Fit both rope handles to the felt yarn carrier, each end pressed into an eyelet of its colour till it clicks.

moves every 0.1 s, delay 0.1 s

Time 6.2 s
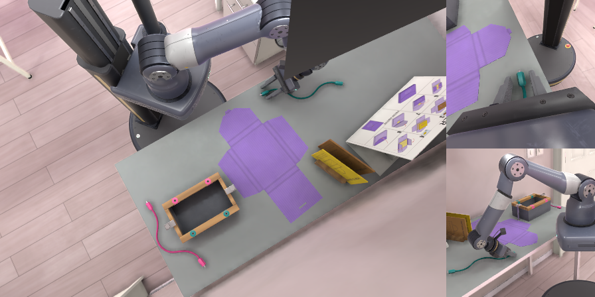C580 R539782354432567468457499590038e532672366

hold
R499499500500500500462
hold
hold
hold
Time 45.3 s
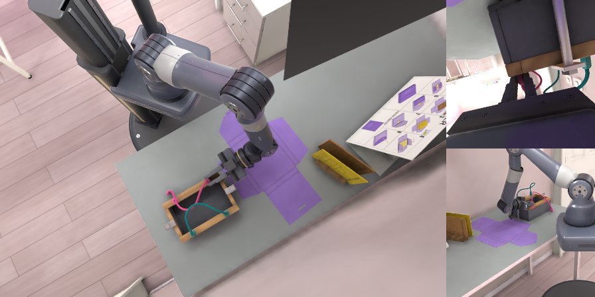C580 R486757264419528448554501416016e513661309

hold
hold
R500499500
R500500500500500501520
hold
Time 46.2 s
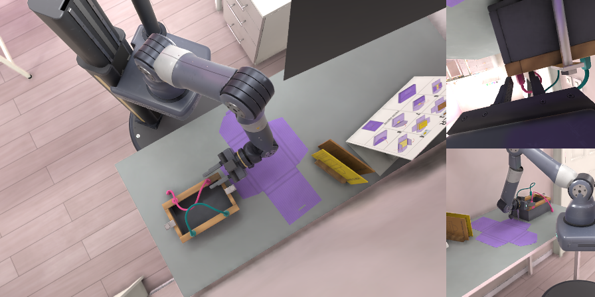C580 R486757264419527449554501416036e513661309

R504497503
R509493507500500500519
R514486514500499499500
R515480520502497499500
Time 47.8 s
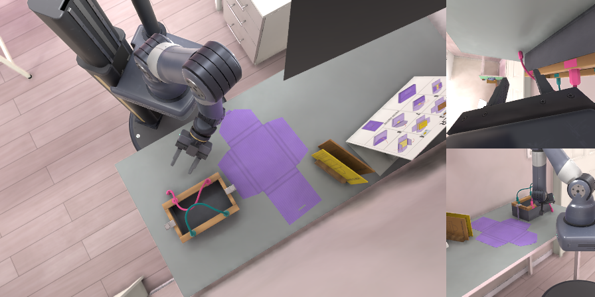C580 R462758274456557430590526464055e494641312

R478527486512485498500
R480527486511486498500
R482526487510487498500
R485522488509488499500
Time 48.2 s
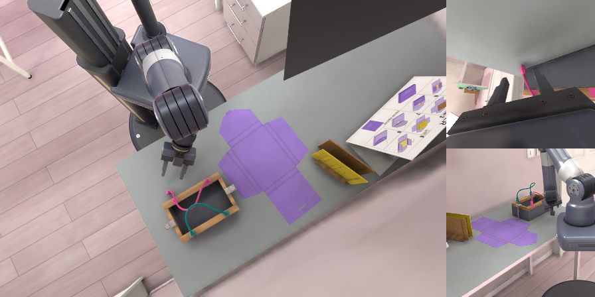C580 R452770268472569433595529489055e479647293

R489515492506491499500
R493509495504494499500
hold
R500501499
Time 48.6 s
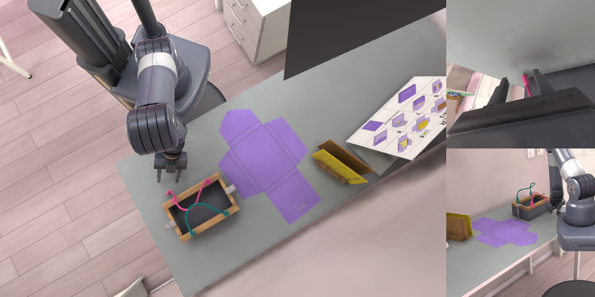C580 R448776264480575437596528503055e464650285

hold
R500500500
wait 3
R501500500
hold
hold
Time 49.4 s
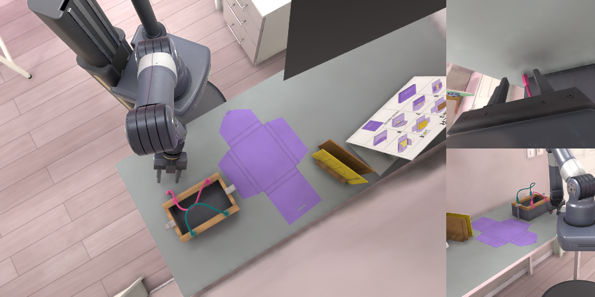C580 R448776264480575437596528503055e464650284

hold
R500503495501499501483
R501506489502498501500
R501506484
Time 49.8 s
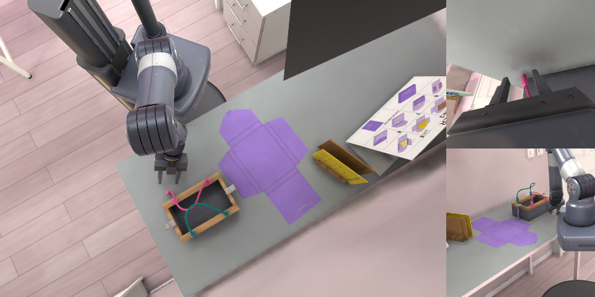C580 R448777262480575437596529504045e464651284

R501505481501499501500
R502502482
R502499485
R501498492
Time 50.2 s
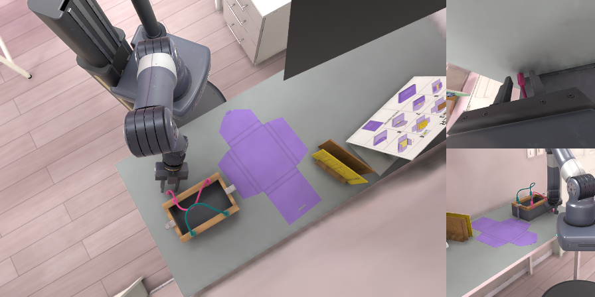C580 R449779255480576438595530505038e463651284

hold
hold
R500500501500500499462
hold
R500500501500500500500
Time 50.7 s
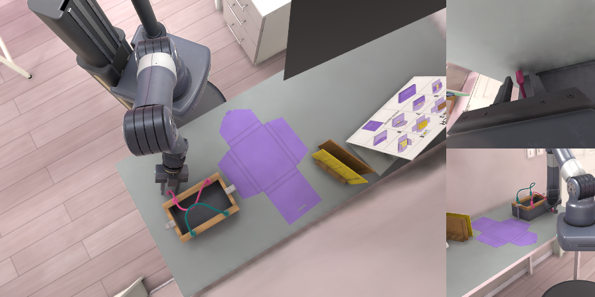C580 R449779253480576438595529505037e462650284

hold
hold
hold
hold
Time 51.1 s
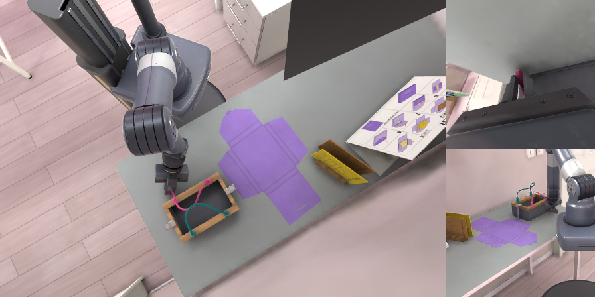C580 R449779254480576438595529505014e462650284

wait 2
R499494500
R499485500
R500473500
R500463500500501499500
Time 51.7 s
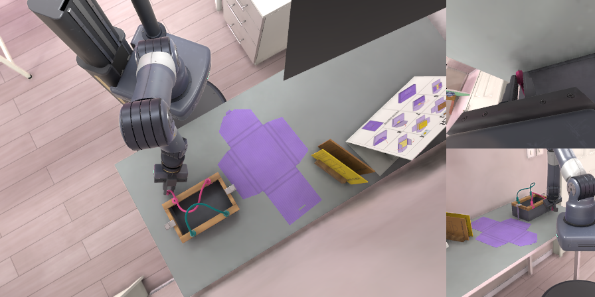C580 R449774254480576438595529505014e461647287

R499462500501506495500
R499465499502512491500
R500469499503514490500
R500471499502513489500
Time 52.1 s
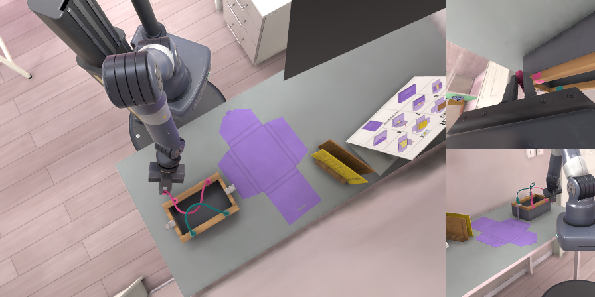C580 R449759253480579442598521495014e458632304

R504476496502512490500
R509483493502511491500
R513488491502511491500
R516496490502511491500
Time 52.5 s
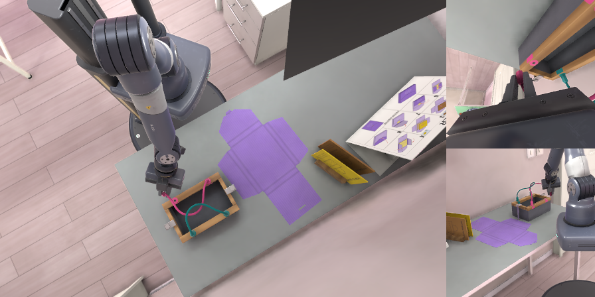C580 R451750251483584448597507478014e455625317

R518504490502511491500
R515507492501508493500
R508506495501505496500
R503503498
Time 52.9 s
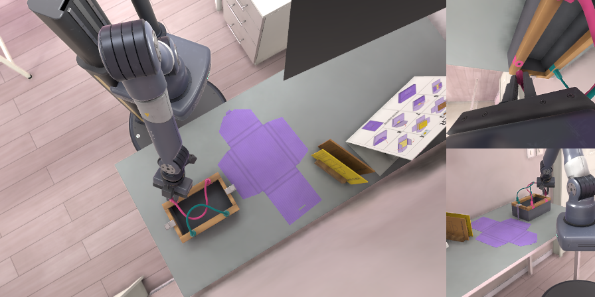C580 R458751248485587452594497465014e458626315

R501501500500501499500
hold
hold
R499503499
